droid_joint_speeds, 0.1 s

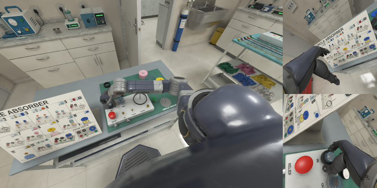R joints 34 60 -89 100 44 -62 27, 477 -15 76, 0 -1 -100, 77 64 -1, 58, tips 16 11 124, 24 83 125, 7 84 126, -10 43 56, -22 41 51. L joints -91 -66 146 124 83 -114 16, 319 370 309, 0 0 -100, -100 0 0, 96, tips 15 12 123, 21 -106 124, 4 -106 125, -13 -107 122, -28 -104 102. Torso joints 558. Base. Head -30 54. Camera 96 -37 630, 51 -30 -81, -50 -86 0

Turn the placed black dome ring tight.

[0.00, 0.27, 0.05, -0.59, 1.85, 0.33, -2.67, 0.38, -0.001, -0.013, 0.001, 0.000, 0.000, 0.000, 0.000, 0.000, 0.000, 0.000, 0.000, 0.000, 0.000, 0.000, 0.000, 0.00, -0.01, 0.00, 0.01, 0.01, 0.00, 0.01, 0.00, 0.000, 0.000, 0.000, 0.000, 0.000, 0.000, 0.000, 0.000, 0.000, 0.000, 0.000, 0.000, 0.000, 0.000, 0.000, 0.000, 0.000, 0.000, 0.00, 0.00, 0.00]
